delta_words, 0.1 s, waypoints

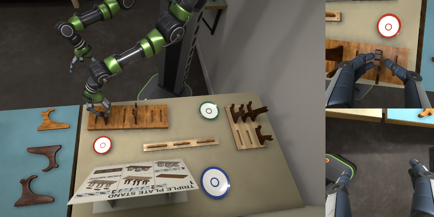R -410 810 656, -18 94 -28, -96 -23 -17, 126, tips 0 -75 146, 12 74 147, -12 74 147. L -270 791 374, 14 93 -33, -99 11 -8, 21, tips 0 18 145, 12 -20 147, -12 -20 147. Base. Camera 1759, 3 89 46, 100 -4 0

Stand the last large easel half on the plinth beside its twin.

R near 1 tipaway 0 L up 2 open 1t500500500i500501500m500500500 B500500501
